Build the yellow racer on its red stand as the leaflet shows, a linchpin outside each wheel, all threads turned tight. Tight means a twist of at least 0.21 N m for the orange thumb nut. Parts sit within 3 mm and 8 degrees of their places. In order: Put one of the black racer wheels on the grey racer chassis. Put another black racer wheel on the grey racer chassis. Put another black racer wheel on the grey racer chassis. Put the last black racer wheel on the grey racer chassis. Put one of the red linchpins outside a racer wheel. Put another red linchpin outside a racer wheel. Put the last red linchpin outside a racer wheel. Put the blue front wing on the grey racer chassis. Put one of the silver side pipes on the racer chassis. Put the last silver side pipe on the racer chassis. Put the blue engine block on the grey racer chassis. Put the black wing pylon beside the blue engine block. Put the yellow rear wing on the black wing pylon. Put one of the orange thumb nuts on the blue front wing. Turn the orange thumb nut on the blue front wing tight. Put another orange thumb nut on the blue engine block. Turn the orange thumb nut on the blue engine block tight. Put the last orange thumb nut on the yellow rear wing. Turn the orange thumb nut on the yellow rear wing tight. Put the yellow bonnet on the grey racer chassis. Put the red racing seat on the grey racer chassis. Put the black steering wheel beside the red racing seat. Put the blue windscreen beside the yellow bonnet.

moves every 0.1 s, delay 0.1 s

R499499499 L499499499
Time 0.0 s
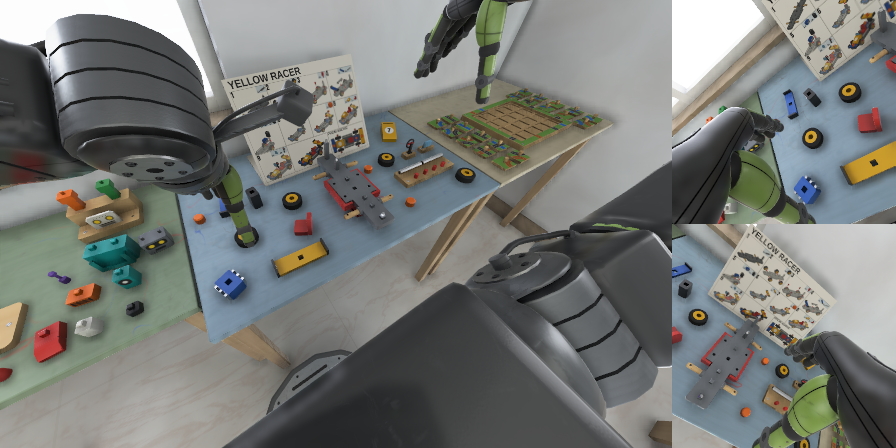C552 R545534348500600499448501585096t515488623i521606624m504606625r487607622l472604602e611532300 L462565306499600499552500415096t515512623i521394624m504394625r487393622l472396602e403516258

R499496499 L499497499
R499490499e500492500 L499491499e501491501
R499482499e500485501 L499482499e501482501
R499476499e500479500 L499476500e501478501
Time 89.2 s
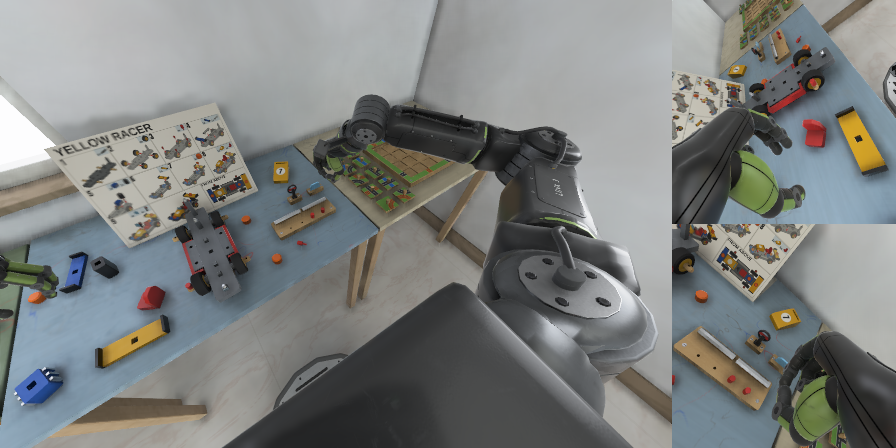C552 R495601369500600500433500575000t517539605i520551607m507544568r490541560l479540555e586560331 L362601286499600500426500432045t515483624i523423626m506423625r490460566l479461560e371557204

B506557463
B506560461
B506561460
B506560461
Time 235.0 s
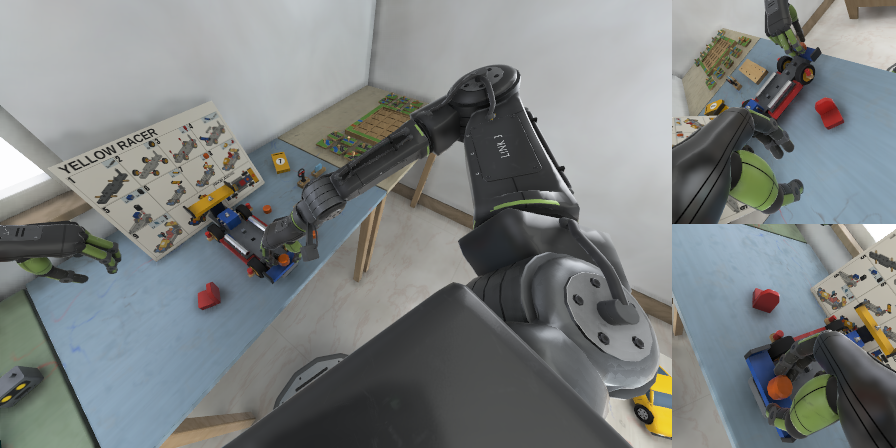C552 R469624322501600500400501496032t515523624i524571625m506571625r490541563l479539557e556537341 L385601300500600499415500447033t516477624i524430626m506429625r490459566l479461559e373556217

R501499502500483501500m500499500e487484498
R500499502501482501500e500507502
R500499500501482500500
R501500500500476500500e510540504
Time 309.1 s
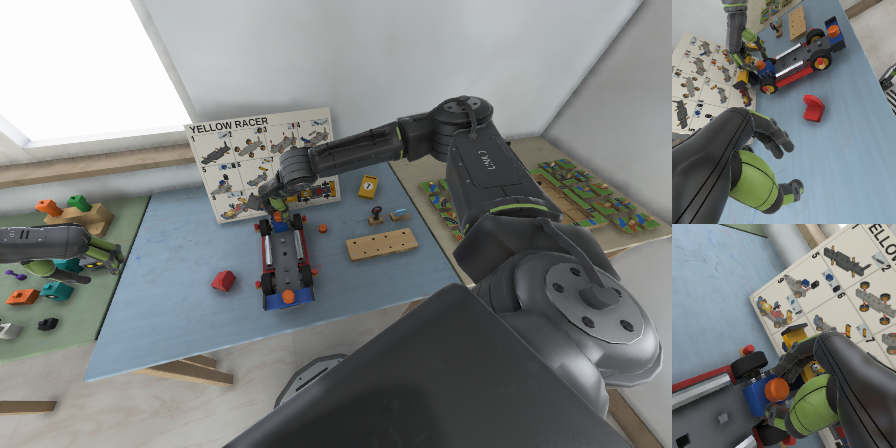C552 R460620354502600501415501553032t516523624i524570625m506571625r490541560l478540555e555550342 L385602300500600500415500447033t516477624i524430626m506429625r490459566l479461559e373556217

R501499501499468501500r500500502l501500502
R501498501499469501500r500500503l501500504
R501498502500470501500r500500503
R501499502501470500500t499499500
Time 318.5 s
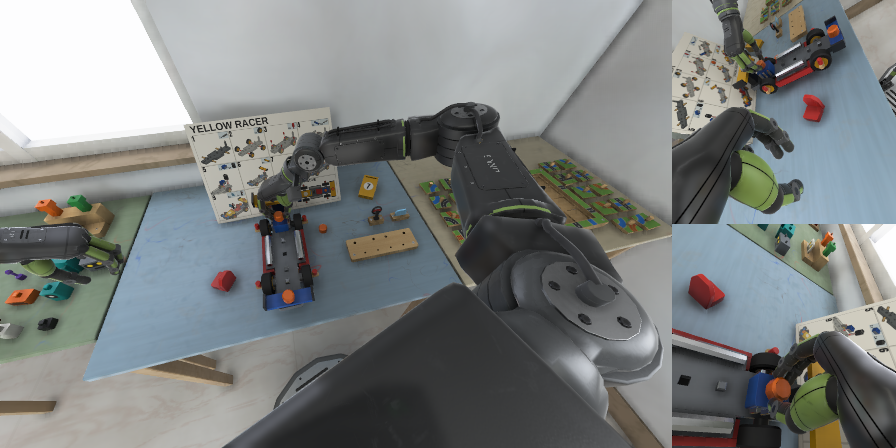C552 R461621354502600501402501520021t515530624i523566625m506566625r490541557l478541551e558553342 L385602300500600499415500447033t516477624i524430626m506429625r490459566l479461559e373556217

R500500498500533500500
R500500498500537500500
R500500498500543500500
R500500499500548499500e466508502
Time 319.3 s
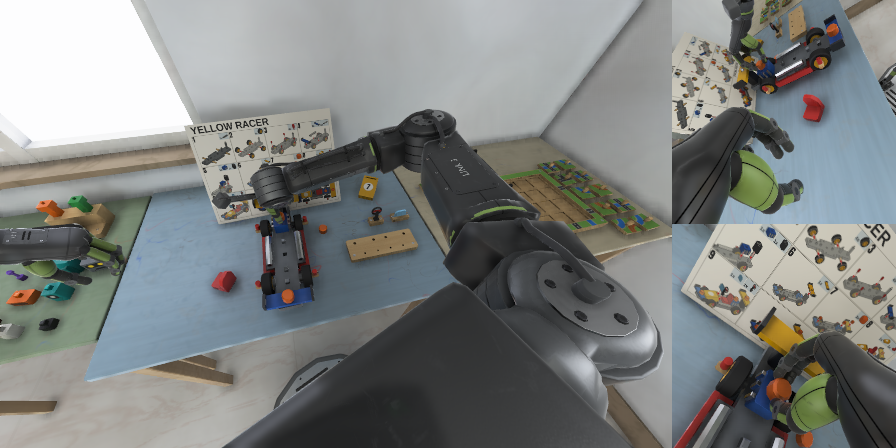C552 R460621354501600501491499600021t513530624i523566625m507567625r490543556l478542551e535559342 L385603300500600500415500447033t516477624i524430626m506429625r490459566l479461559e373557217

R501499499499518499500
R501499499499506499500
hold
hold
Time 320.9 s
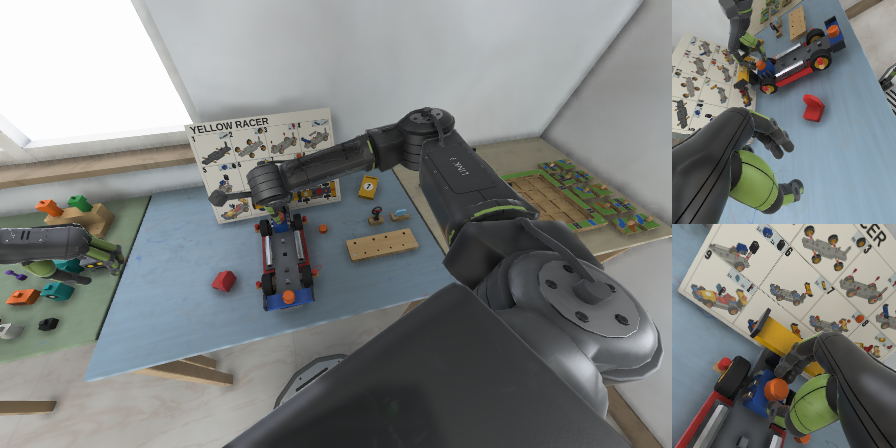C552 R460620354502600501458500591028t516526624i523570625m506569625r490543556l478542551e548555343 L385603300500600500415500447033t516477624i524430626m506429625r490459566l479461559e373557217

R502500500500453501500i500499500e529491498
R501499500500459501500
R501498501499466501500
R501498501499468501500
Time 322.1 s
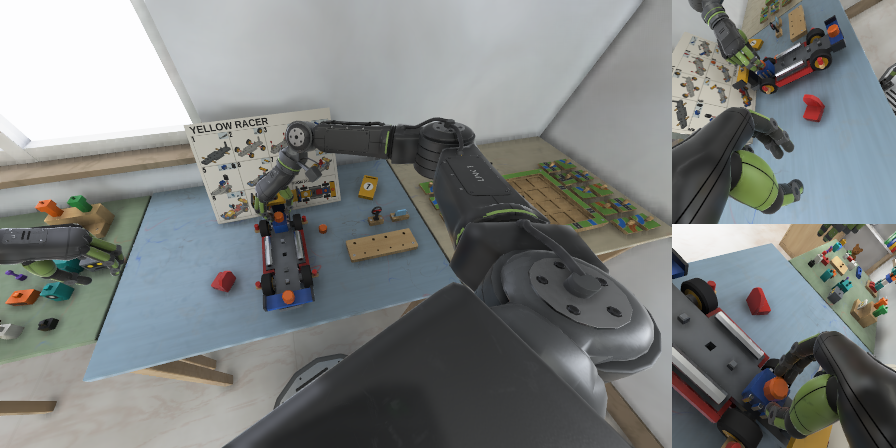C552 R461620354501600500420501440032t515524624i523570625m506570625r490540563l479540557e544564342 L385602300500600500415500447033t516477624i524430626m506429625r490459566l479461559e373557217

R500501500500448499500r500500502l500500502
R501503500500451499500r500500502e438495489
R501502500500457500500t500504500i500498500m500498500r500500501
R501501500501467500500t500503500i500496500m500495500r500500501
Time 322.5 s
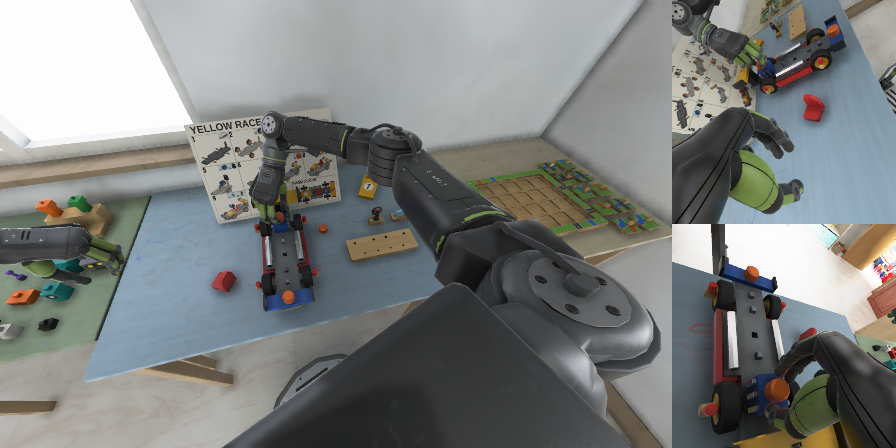C552 R461621354501600498482498402032t515524624i523570625m506570625r490540566l478540559e520563338 L385603300500600499415500447033t516477624i524430626m506429625r490459566l479461559e373557216

R502500499501483499500t500503500i500496500
R502499500501495499500t500502500i500496500m500495500
Rt499502500i500497500m501500500
Rt499503501i500501500
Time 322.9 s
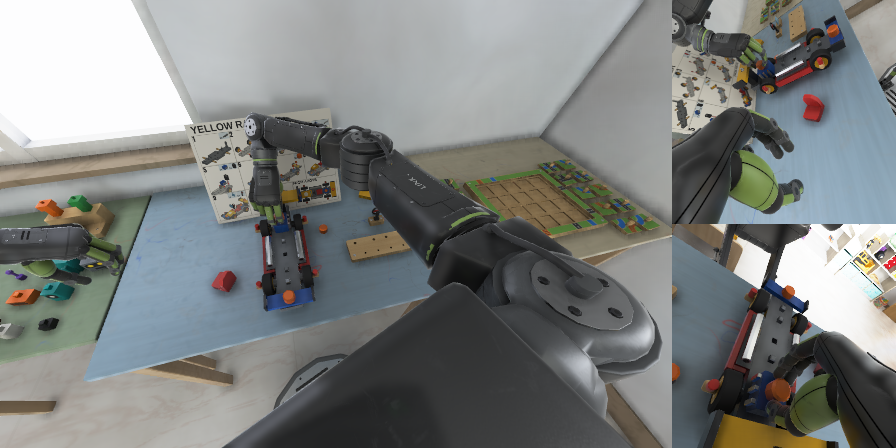C552 R461621353501600498505498400024t516527624i524566625m506566626r490540566l478540559e514563336 L385602300500600500415500447033t516477624i524430626m506429625r490459566l479461559e373557217

Rt500501500i500499500m500498499
Rt501505499i500496499m499494498r500500498l501500499
Rt501510497i499492498m499491497r500500497l501500497
R502499500501506500500t501511497m499491497r500500497
R502499500501520500500t501512497i499492498m500491497r500500497l500500498
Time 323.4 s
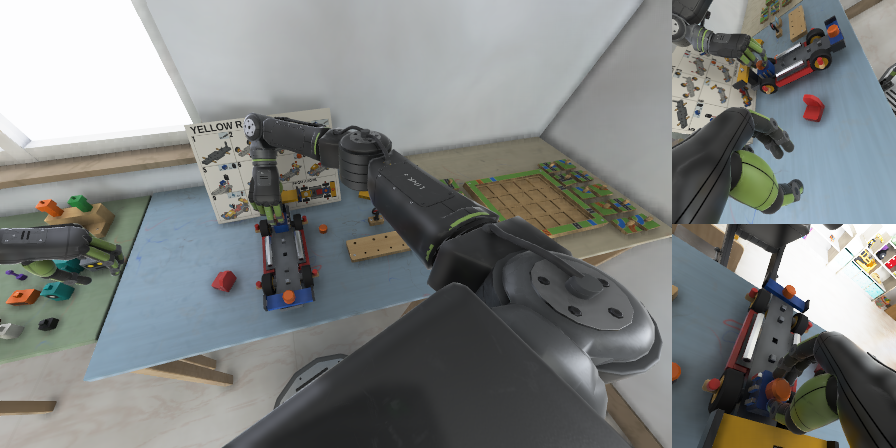C552 R461622354501600499501499400021t515529624i524565625m506566625r490540563l479540557e515563336 L385603300500600500415500447033t516477624i524430626m506429625r490459566l479461559e373557217

R502499500501534500500r500500497l500500498e539501513
R502500500500545501500r500500497l500500498
R502499500500551501500r500500497l501501498
R502499500500552501500r500500497l500501498e556499506
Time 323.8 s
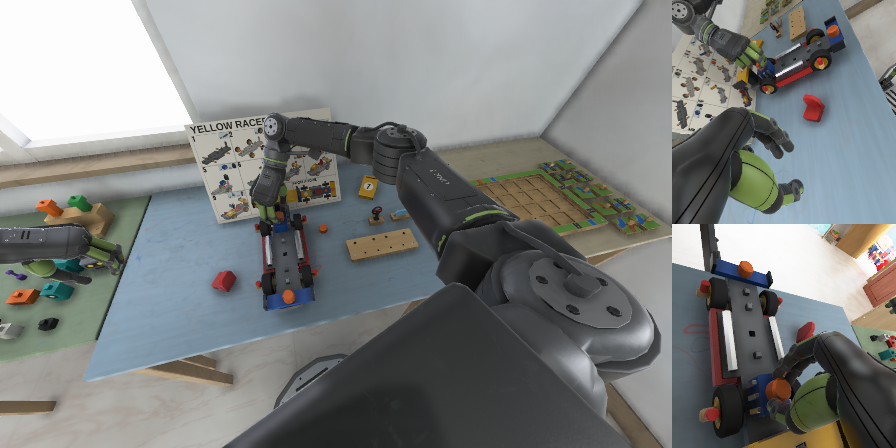C552 R461622354502600500443501418021t515529624i524564625m507566625r490540560l479540554e536564342 L385602300500600500415500447033t516477624i524430626m506429625r490459566l479461559e373557217

R502499500500550501500
R502499500500546501500t502512496r500501498l500500498e541488500
R502499500501542501500
R502499500501538501500e521483499
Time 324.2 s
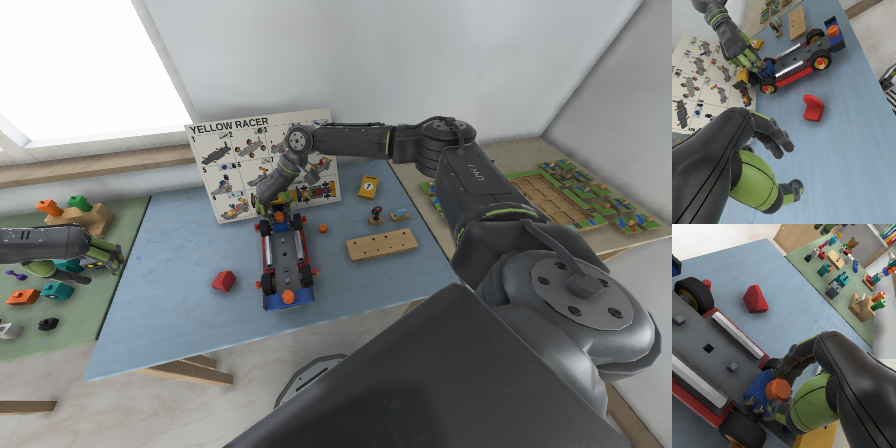C552 R461622354502600501403502474021t515529624i524564625m507566625r491541557l479541552e554559342 L385602300500600500415500447033t516477624i524430626m506429625r490459566l479461559e373557217

R502499499500533501500t502512497r499501499l500501499
R502499499500531501500e506481500 Le500500501
R502500498500531501500
R502500497500531500500r500502499
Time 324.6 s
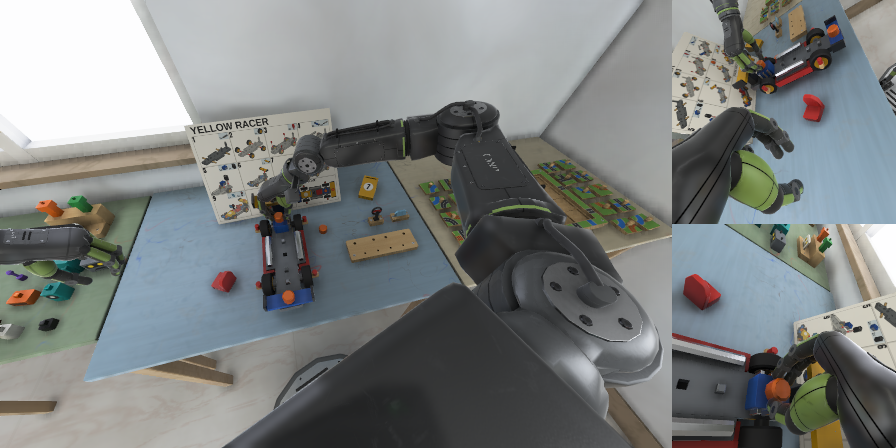C552 R461621354502600501403501523021t516529624i524564625m507565625r490542556l478542551e557552342 L385603300500600499415500447033t516477624i524430626m506429625r490459566l479461559e373556217

R501500497499532500500
R501500498499534500500e489503501 Le500500502
R501500498500540500500
R501500498500546499500
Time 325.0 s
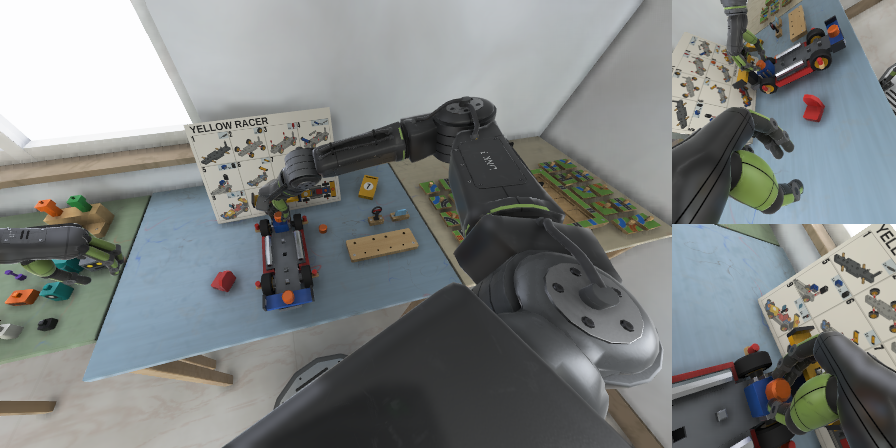C552 R460621354501600501429500570021t515529624i524564625m507565625r490543556l478542551e553553342 L385602300500600499415500447033t516477624i524430626m506429625r490459566l479461559e373556217

R500500498500550499500e460509501
R500500499500552500500 Le501502500
R501501499500547500500t505511497
R501500499499538500500
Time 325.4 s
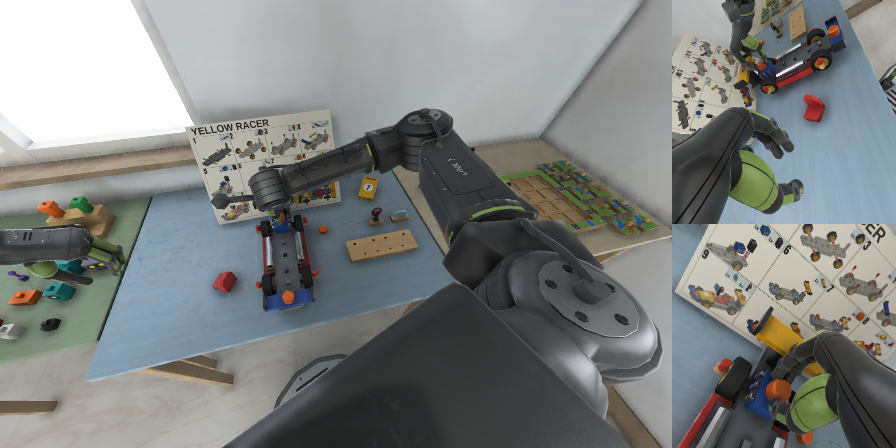C552 R460622354501600502495498600020t515530624i524564625m507566626r490543556l478542551e536558342 L385604300500600500415500447033t516477624i524430626m506429625r490459566l479461559e373558217

R501499499499522500500e478503497
R501500498499508499500
hold
hold
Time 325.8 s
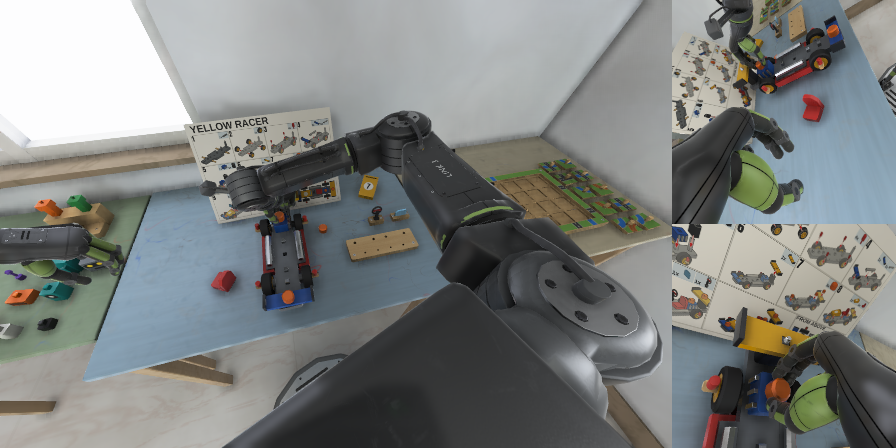C552 R460621354501600501515499599021t517529624i524564625m507566625r490543556l478542551e531558342 L385602300500600500415500447033t516477624i524430626m506429625r490459566l479461559e373557217

Rt501509498i499495499m499493498
Rt500503499i500498499m500498499
Rt500499500i500501500m500501500
Rt500498500i500502500m501502500
R501499499500497501500i500501500
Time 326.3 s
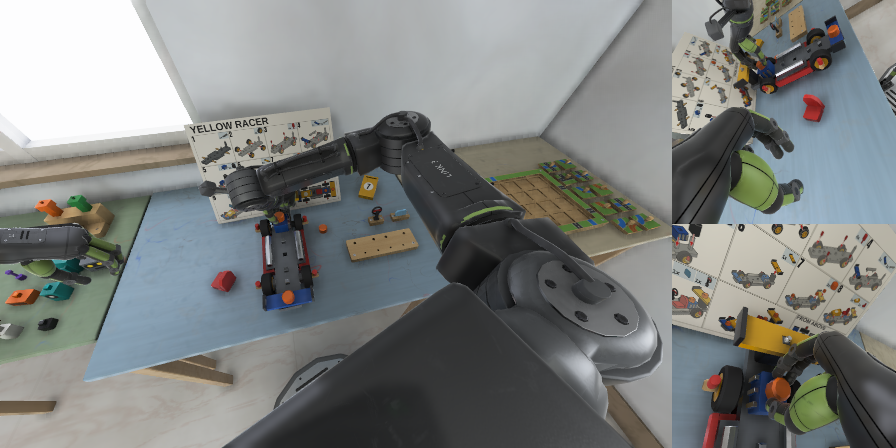C552 R460621353502600501515499599024t517528624i525566625m506568626r490543556l478542551e531558341 L385602300500600500415500447033t516477624i524430626m506429625r490459566l479461559e373558217

R502496499500484501500t500497500i500502500m500502500
R503493500500470500500t500497500i500503500m500503500
R503494500500459500500t500497500m500502499e538489504
R503498499499452500500i500502500r500499501l500500501e542491502 Le500496502
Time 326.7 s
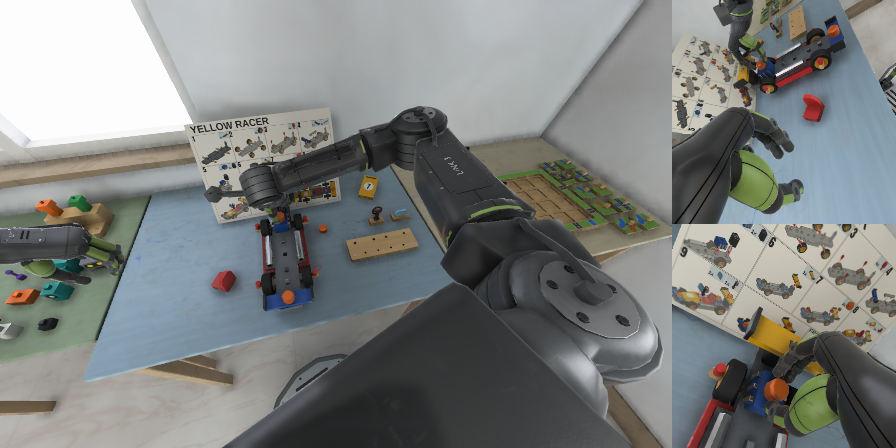C552 R461619354501600501474499596029t517525624i525570626m507569625r490543556l478542551e542554343 L385602300500600500415500447033t516477624i524430626m506429625r490459566l479461559e373557217

R502499500499449500500m500502500
R501499501500449501500r500500501e533491498
R502500500500457501500r500500501l500499501e522487498 Le500501502
R501498501499465501500r500500502
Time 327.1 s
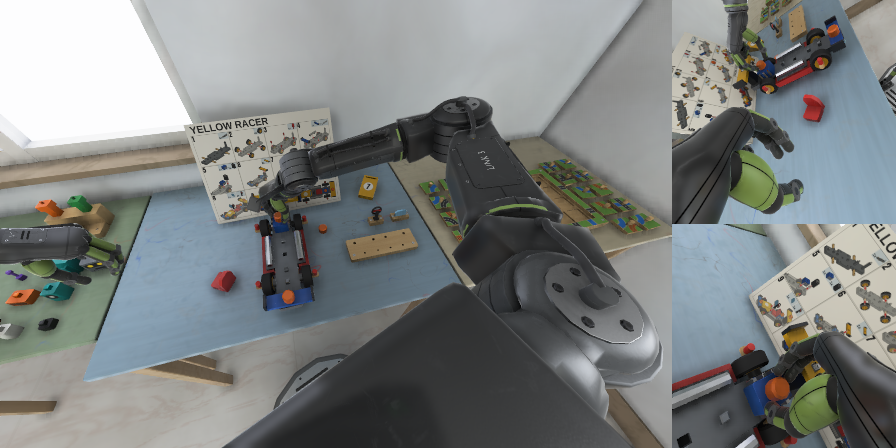C552 R461620354502600501416501554032t517524624i525571626m507571625r490543557l478541552e555550342 L385602300500600499415500447033t516477624i524430626m506429625r490459566l479461559e373556217

R501498501499468501500t499499500i499500500r500499502l500500501
R502498501500469501500r500498503l500500502
R502499502501470500500r500498503l500500503
R501499502501470500500m500499500r500498503l501498505
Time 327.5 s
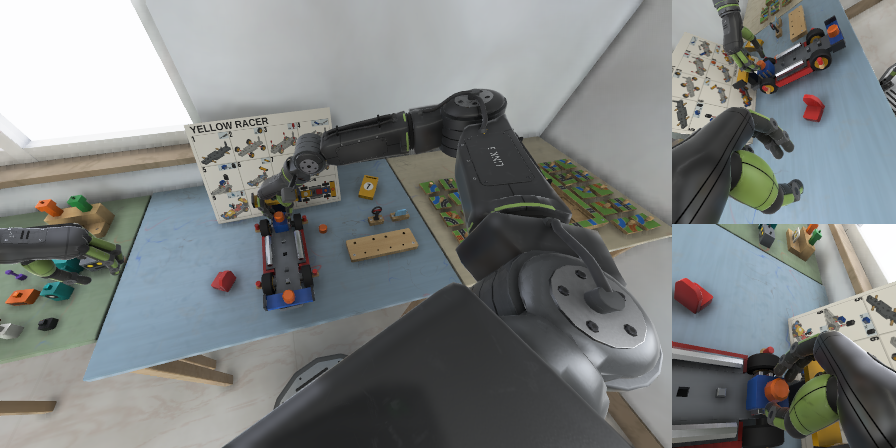C552 R461620354502600501400502509032t516524624i524571626m507571625r490541561l478541554e557550342 L385602300500600500415500447033t516477624i524430626m506429625r490459566l479461559e373556217

R500499500500467500500t499499501r500499503e493530500
R500499500500462500500l501499503e484536500
R501500500500458500500r500500502
R501500500500453500500r500500502l500500501
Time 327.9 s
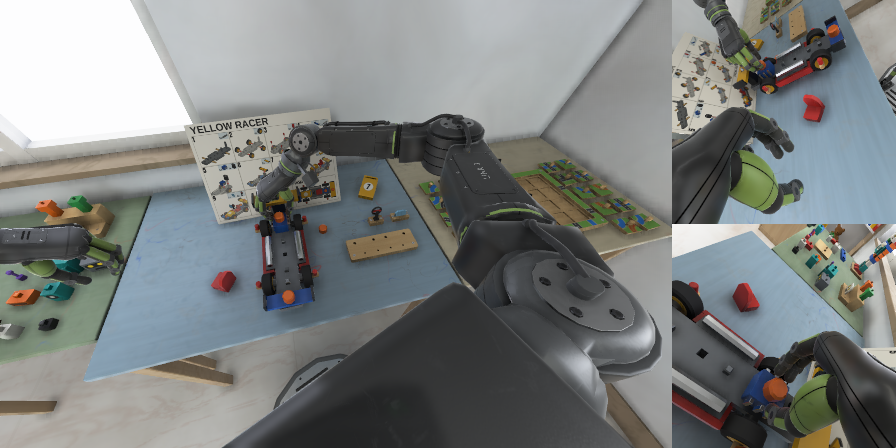C552 R461620354501600500411501454033t515523625i524571626m507571625r490539564l479539559e550562342 L385602300500600500415500447033t516477624i524430626m506429625r490459566l479461559e373556217

R501500500500450500500
R500500499500449500500r500501501
R500502499500449499500t500502500i500499500r500501501
R500502500500454499500t500506499i500497500m500498500r500501500e440494486
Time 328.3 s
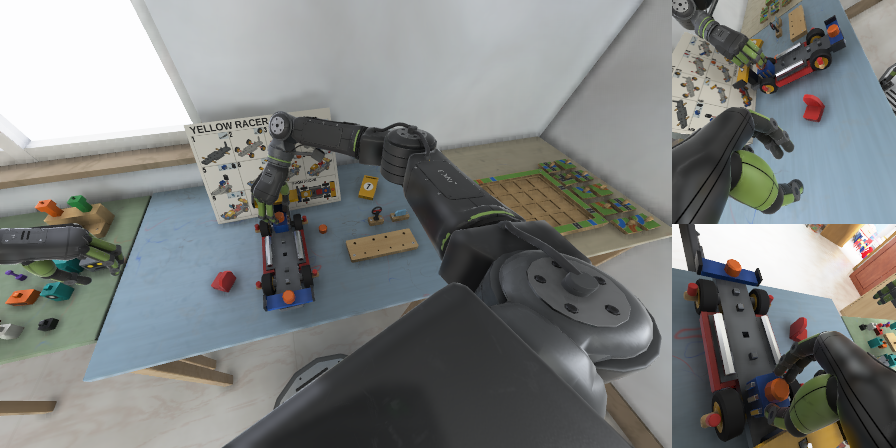C552 R461621354500600498468499405032t515523625i524570626m507571625r490540566l478539559e528565340 L385602300500600499415500447033t516477624i524430626m506429625r490459566l479461559e373556216

R501502500501462499500t500506500i500495500m500496500r500500501
R502500500501478500500t500505500i500494500m500495500
R502499500501493499500m500495500
Rt500503499i500499500m500499500
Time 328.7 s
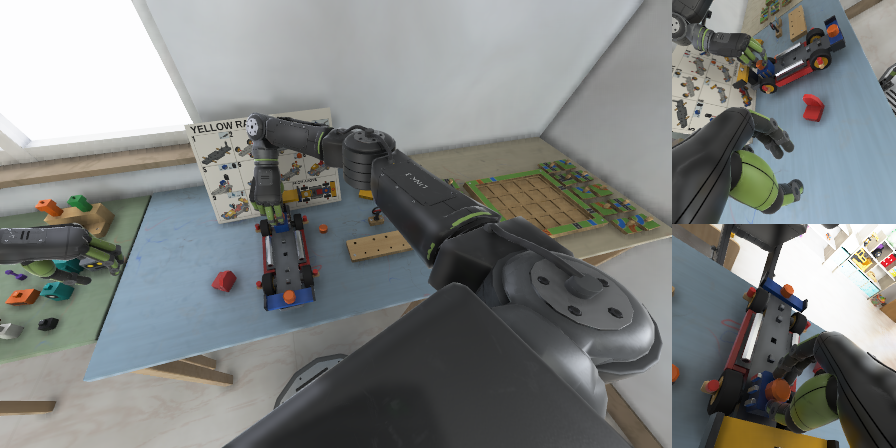C552 R461621353501600497504497400023t515528625i524565626m507566626r490540566l478539559e515563336 L385602300500600500415500447033t516477624i524430626m506429625r490459566l479461559e373556217

Rt500509497i499497498m500497498r500500498l501500499
R502499500501500500500t501514496i499494498m499495497r500500497l501501497
R502499500501502500500m499494497r500500497
R502499500501515500500i499493499m500493498r500500497l501500497
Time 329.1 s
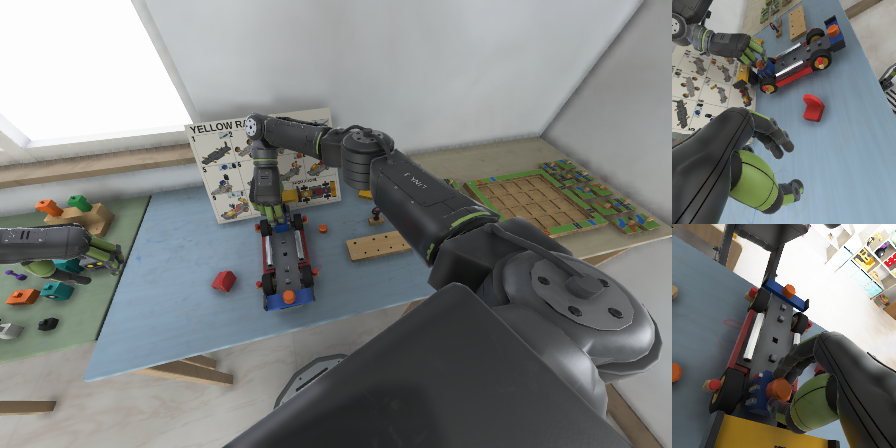C552 R461622354501600499503499400021t515530624i524565625m506567625r490540564l479540557e516563336 L385602300500600500415500447033t516477624i524430626m506429625r490459566l479461559e373556217

R502499499500531500500i499493498r500500497l500500498
R502499499500542500500r500500497l500500498e548504512
R502499500501549501500r500500497l500500498
R502499500501552501500e557500507
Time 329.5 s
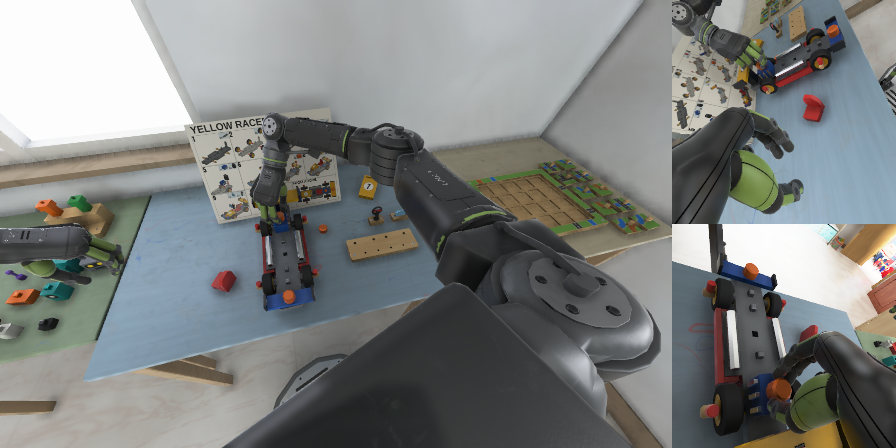C552 R461622354502600500447501415021t515530624i524565625m507567625r491540560l479540554e535564341 L385602300500600500415500447033t516477624i524430626m506429625r490459566l479461559e373556217

R502499500500551501500r500501497l500501498
R502499500500547501500
R501499500500543501500e531483500
R501499500500539501500r499501499l500501499
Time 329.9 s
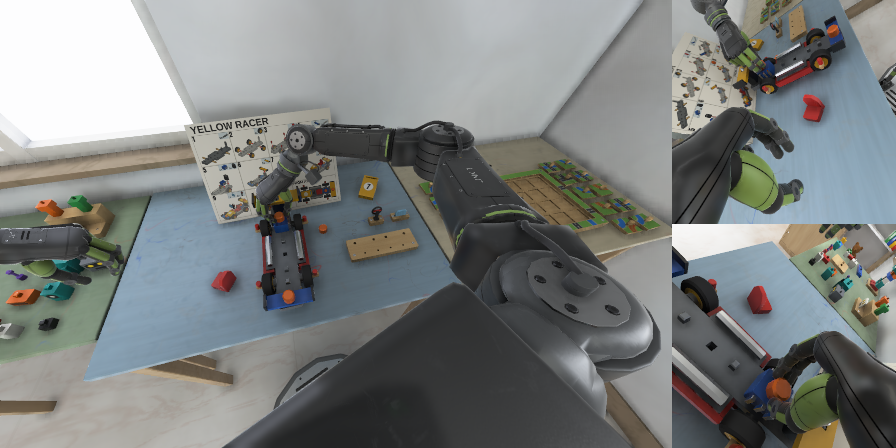C552 R461622354502600500404502471021t515530624i524565625m507567625r491541557l479541552e554560342 L385602300500600500415500447033t516477624i524430626m506429625r490459566l479461559e373556217

R502499499500534501500
R502499499500531501500
R502500499500531500500r500501499e503486500
R502500498500532500500
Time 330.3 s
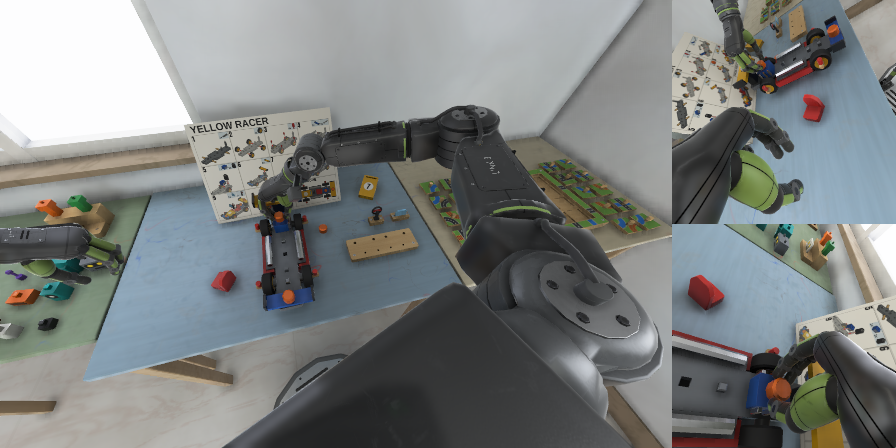C552 R461622354502600500402502521021t515530624i524565625m507567625r490542557l478542551e558554342 L385603300500600499415500447033t516477624i524430626m506429625r490459566l479461559e373557217

R501500498501532500500
R501500498501533500500e490503502
R501500498500539500500
R501500499500546499500
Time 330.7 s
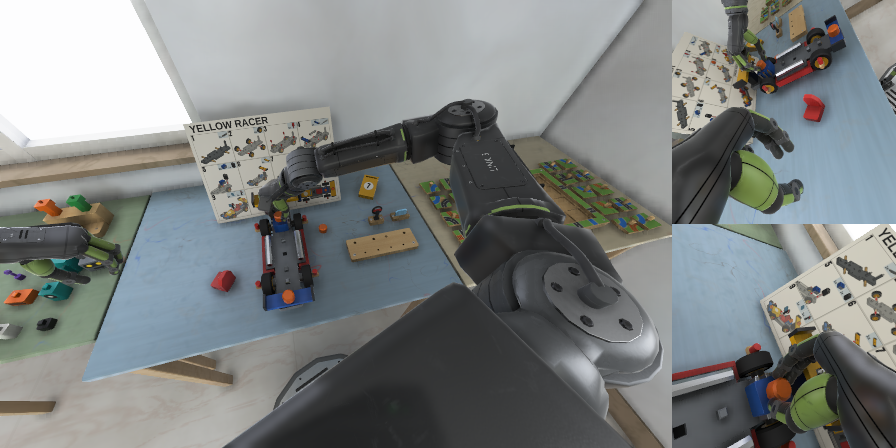C552 R461619354500600501427500568021t515531624i524566625m507567625r490542556l478542551e554553342 L385601300500600499415500447033t516477624i524430626m506429625r490459566l479461559e373556217

R501500499500550499500
R501500500500552500500t503511497i499492498r500501500e455508499
R501500500500548500500
R501500500499541500500t503509498i498493498m499493497
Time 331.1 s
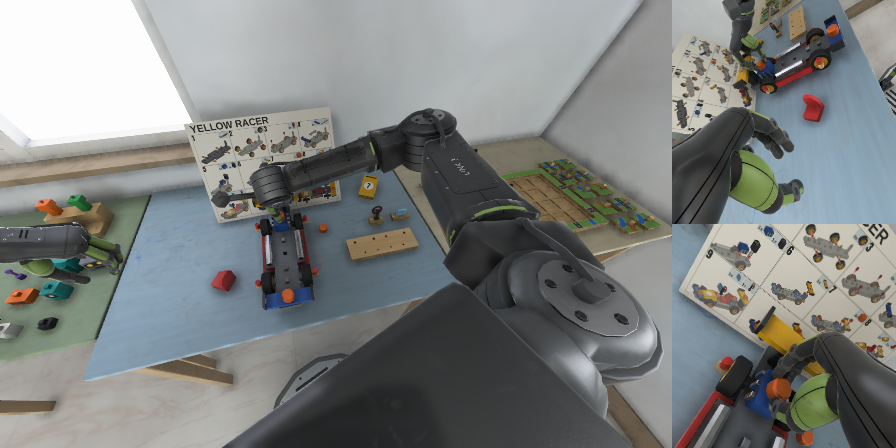C552 R460622354500600502493498600021t515530624i524565625m507567626r490543556l478542551e537559342 L385603300500600500415500447033t516477624i524430626m506429625r490459566l479461559e373557217

R502499500499525500500t500505499i499498499m500498499
R502499499500509499500t499501500i500502500m501502501r500499500
R502499499500502499500t498499500i500503500m501504501
Ri500502500
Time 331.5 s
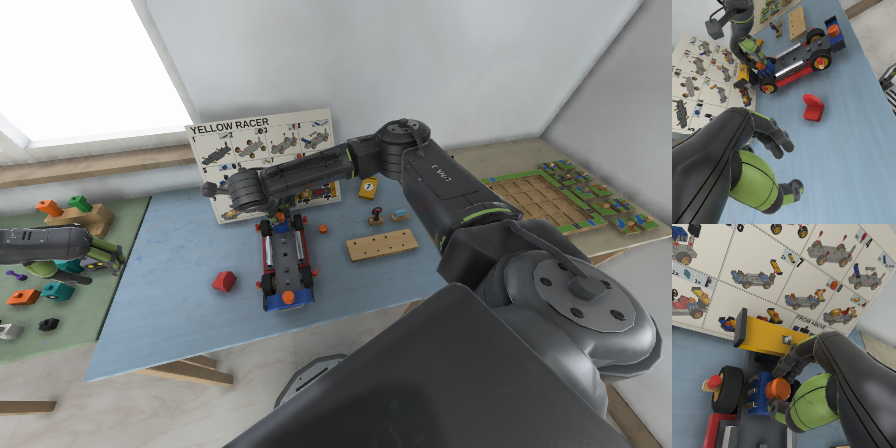C552 R461622353501600501516499599024t515529624i524568625m508569626r490542556l478542551e532561341 L385603300500600500415500447033t516477624i524430626m506429625r490459566l479461559e373557217

Rm500501500
R501499500500499500500t500498500i500502500m500502500
R501497499500487500500t500497500i500503500e511492503
R501494499499471500500i500502500
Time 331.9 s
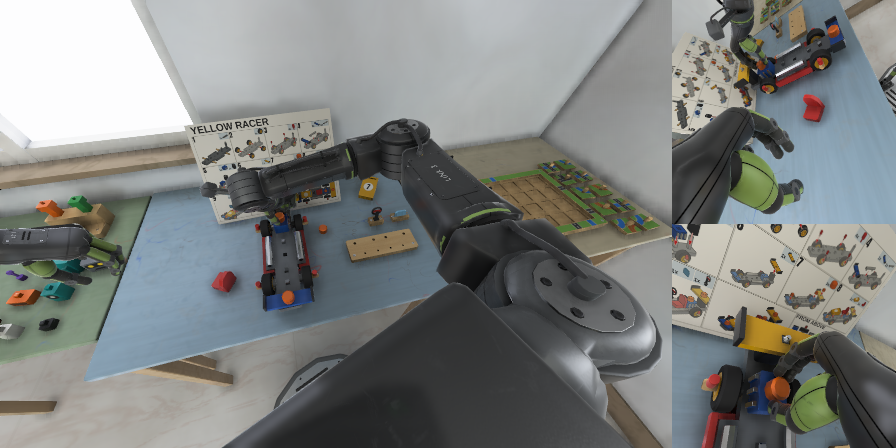C552 R461621353502600501507499600029t514527624i524570625m508571626r490542556l478542551e533559342 L385602300500600500415500447033t516477624i524430626m506429625r490459566l479461559e373556217

R502494500499459500500t500497500r500499502l500499501
R502496500500451501500m500501500e544491502
R502499500500449501500l500500501e543490500
R501499500499450501500m500502500r500500502l500500502
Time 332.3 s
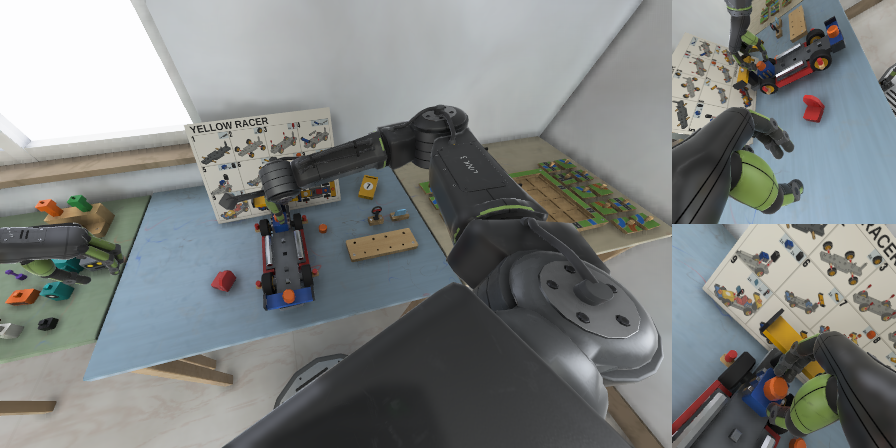C552 R461619354502600501442500581032t514524624i524571625m507571626r490541558l478541552e550554343 L385602300500600500415500447033t516477624i524430626m506429625r490459566l479461559e373556217

R502500500499455500500e524489498
R501498501500462501500m500501500
R501498501500466501500m500500499
R501499501500468501500t501499500m499499500r500500502l500500502
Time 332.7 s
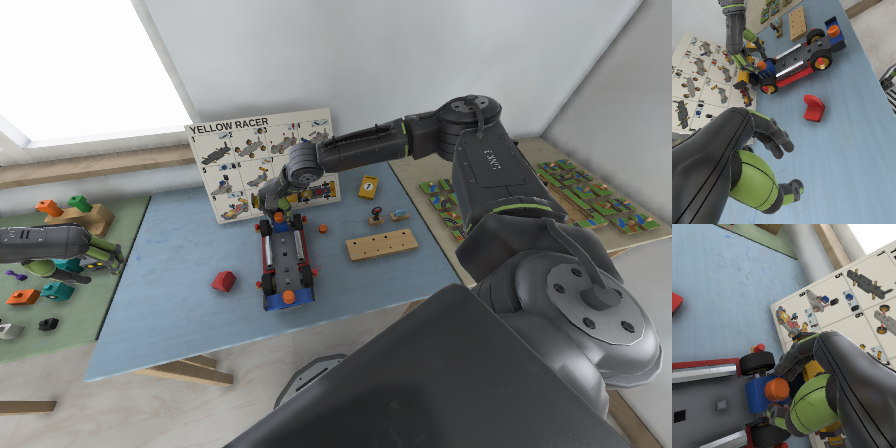C552 R461620354503600501405502533033t514524624i524571625m507572626r490541560l478541554e557551342 L385602300500600500415500447033t516477624i524430626m506429625r490459566l479461559e373556217

R501498502500470501500m499499500
R501499501500470501500r500500502
R500499500500468500500m500499500r500500502l500500502e493523500
R500500500500463500500e486535499
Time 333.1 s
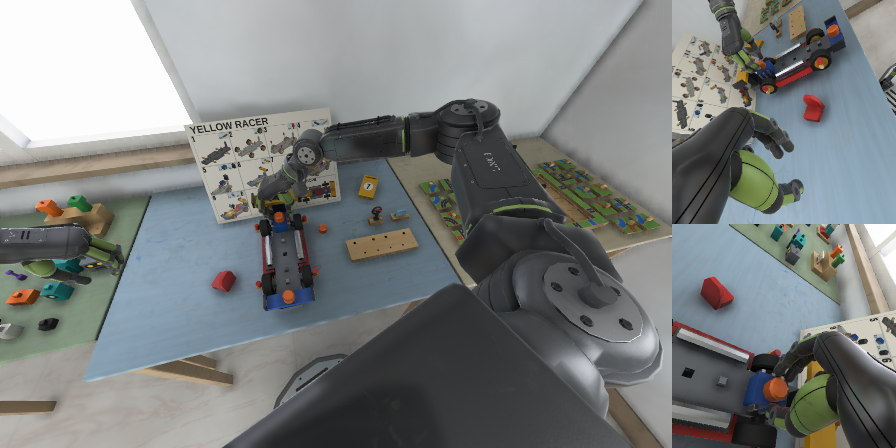C552 R461620354502600501401502486033t515523624i524571625m506571626r490541562l478541556e556556342 L385602300500600500415500447033t516477624i524430626m506429625r490459566l479461559e373556217

R501502500500458500500t500502500i500498500m500497500r500499504l501498503
R501503500500458500500t500503499i499499500m500498499r500499503
R500501500500461500500t500501500i500499500m500498500l501499502
R501501499500474500500t500504500i500496500
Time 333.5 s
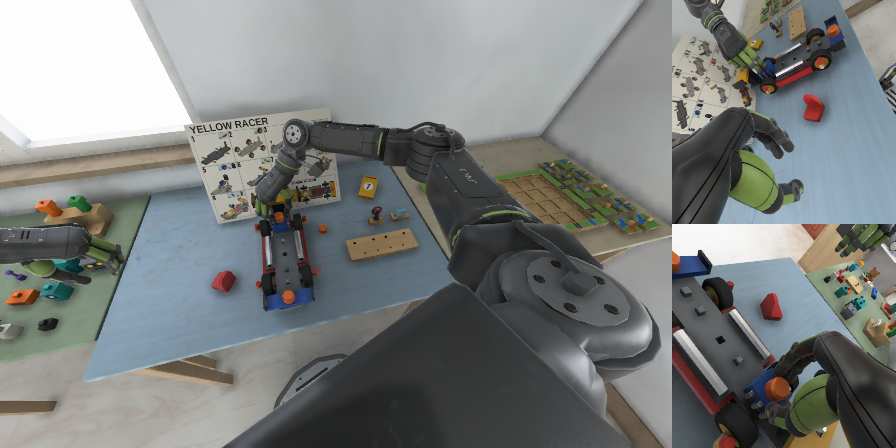C552 R461621354501600499428500431029t515525624i524570625m506569625r490540566l479539559e543565342 L385602300500600499415500447033t516477624i524430626m506429625r490459566l479461559e373556216

R501500499500489500500m500501500
Rt500504500i500495500m500501500
Rt500501500i500499500m500497500
Rt501506498i499498499m500494499r500500498l500500498
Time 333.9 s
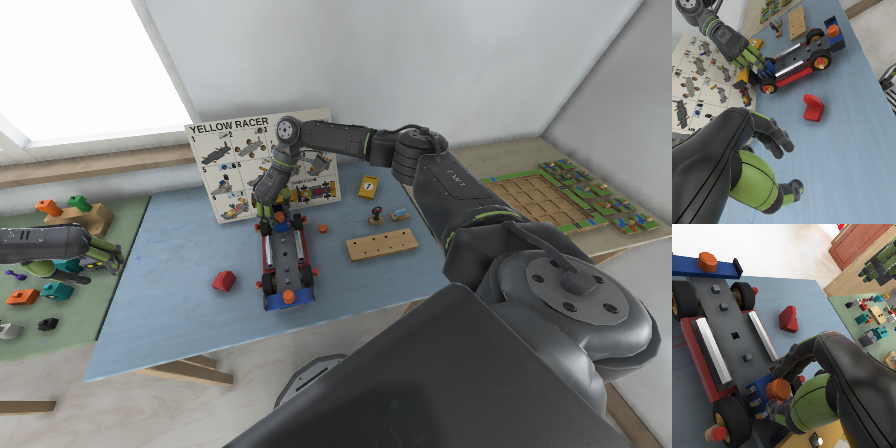C552 R461622354501600499435500424024t515528624i524566626m506569625r490540566l479539560e540565342 L385602300500600500415500447033t516477624i524430626m506429625r490459566l479461559e373556217

R501499500501501500500t501507498i499497499r500500497
R501499500501513500500t501507498i499496499m500495498l501500497
R501499500501529500500r500500497
R502499500500537500500t500508498i499495499m499495498r500500497l501501497e533492500
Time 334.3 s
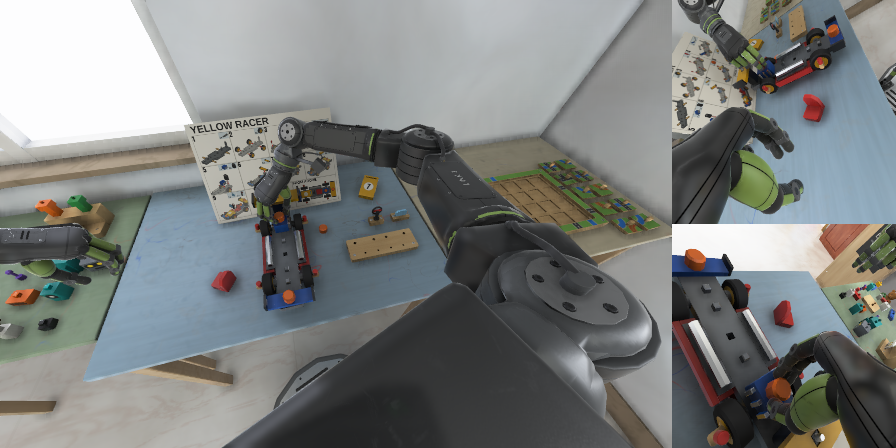C552 R461622354502600500420502440022t515530624i524566625m507567625r490540563l479539557e546565342 L385602300500600500415500447033t516477624i524430626m506429625r490459566l479461559e373556217

R502499499500539501500t500509498m499494498r500500497e531485500
R501499499500539501500t501511497i499494498m500493498r500500497l500500498
R501499499500537501500i499493498r500500497l500500498
R501499499500534501500t501511497l500500498
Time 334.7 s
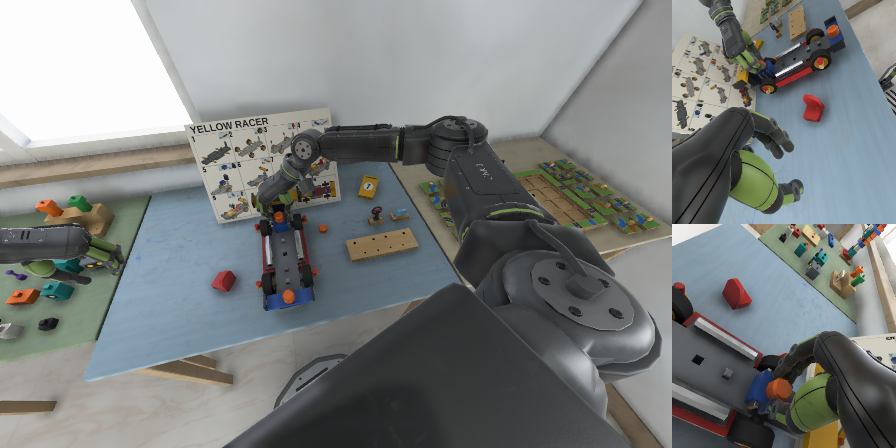C552 R461622354502600500400502494021t515530624i524565625m507567625r491540559l479540554e557559342 L385602300500600500415500447033t516477624i524430626m506429625r490459566l479461559e373556217

R501499498500532500500r499501498l500501498e507498499
R501499498500533500500e503514498
R501499499500537500500e498521498
R501499499500534500500t503511497i499495499m499492497r500502499l500501499
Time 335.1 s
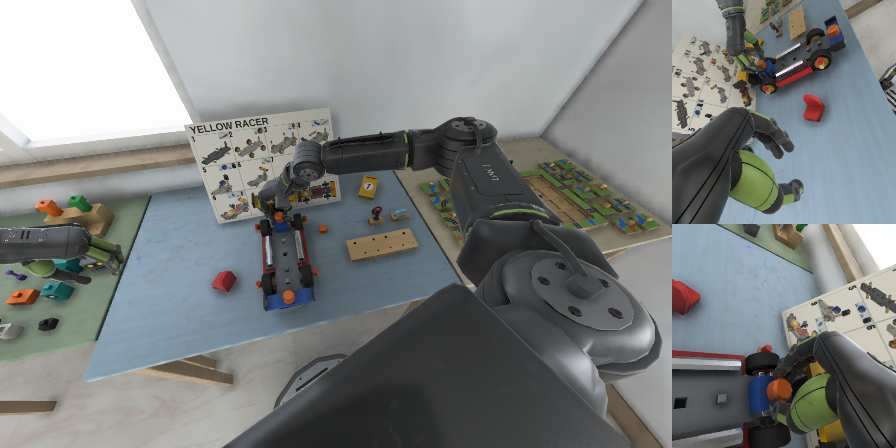C552 R461622354501600501411501545021t513530623i524565625m507567625r490541557l479541552e559562341 L385602300500600499415500447033t516477624i524430626m506429625r490459566l479461559e373556217

R501498500501519500500
hold
R501499500500501500500
Rt505511497i499494498r500501499
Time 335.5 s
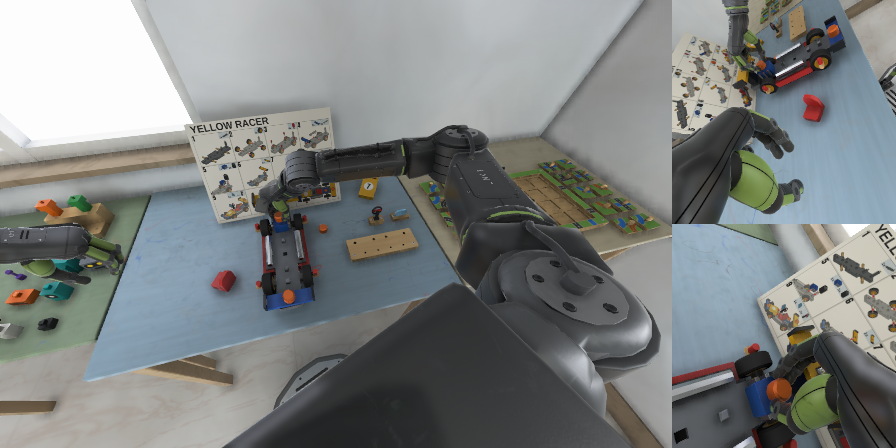C552 R461622354501600501419500559021t512530623i524565625m506567625r490543556l478542551e557564341 L385602300500600500415500447033t516477624i524430626m506429625r490459566l479461559e373556217

hold
R502499500t506516495i499492497m500490496r500501500
R503500500500500501500t507521493i498490497m499488495
Rt508528489i498486496m499484494
Rt508532485i497484494m499482492
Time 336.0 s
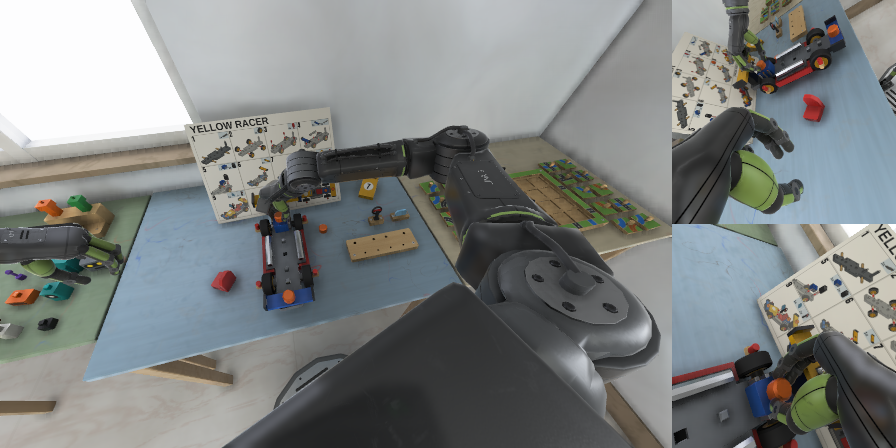C552 R461622354500600501419500559020t513531623i524565625m506567625r490543556l478542551e558564341 L385602300500600500415500447033t516477624i524430626m506429625r490459566l479461559e373556217

R502500500500504500500t508533485i497482494m500481492
R502500500500514500500
R501500500500523500500
R501500500500529500500m498480491
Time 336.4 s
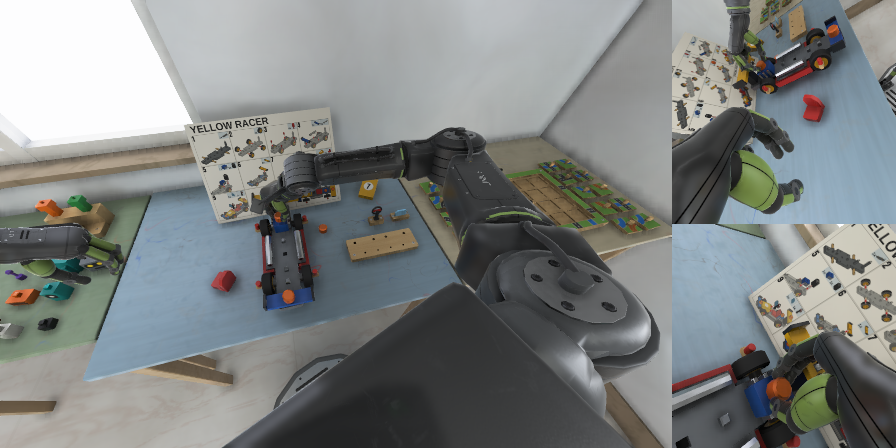C552 R461622354500600501432499573019t513532623i525564625m508567625r490543556l478542551e555566341 L385602300500600500415500447033t516477624i524430626m506429625r490459566l479461559e373556217

R501500500500533499500e474506501
R501500500500534499500
R502500501500534500500t513533485
R503500501499535500500e469506498
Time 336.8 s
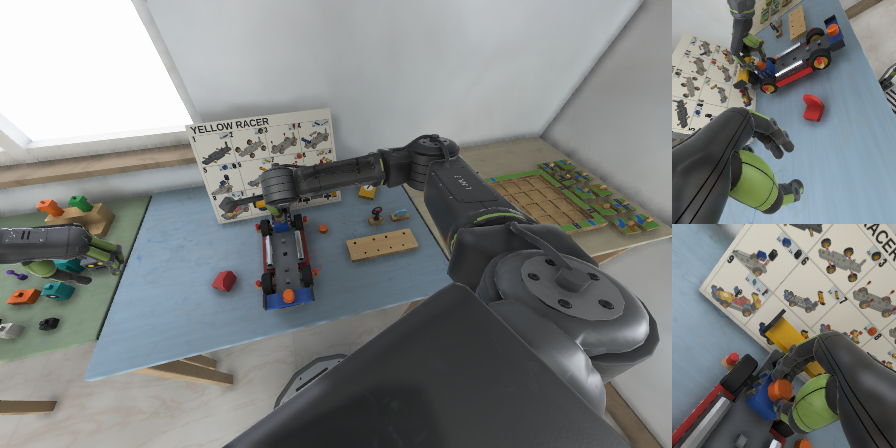C552 R460622354500600502474498597018t509532623i524561625m508568626r490543556l478542551e544570341 L385603300500600500415500447033t516477624i524430626m506429625r490459566l479461559e373557217

R504500502498534500500
R504499501498530500500t516533485i496486495m497477489
R504499501499524499500
Rt518534484
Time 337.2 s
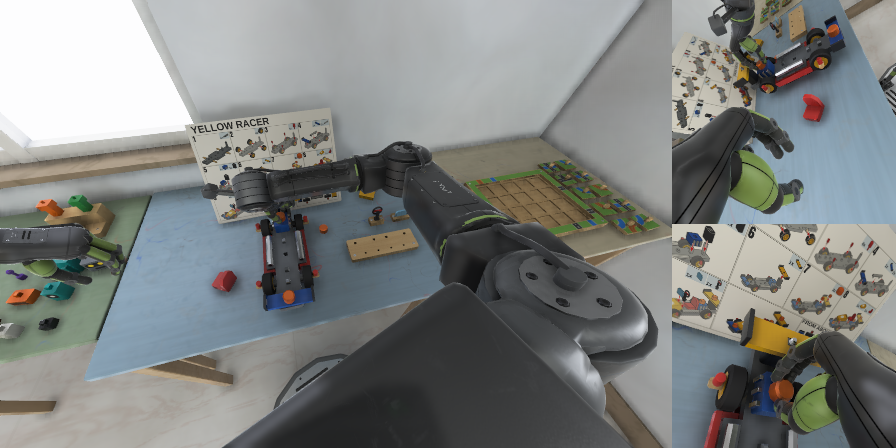C552 R460622353500600501516499599017t508532623i524560624m505568626r490543556l478542551e533572339 L385603300500600499415500447033t516477624i524430626m506429625r490459566l479461559e374556217

hold
R506500500499502499500t510533484i498489495
Rt494517491i499489495m501481492
Rt493514493m501483493
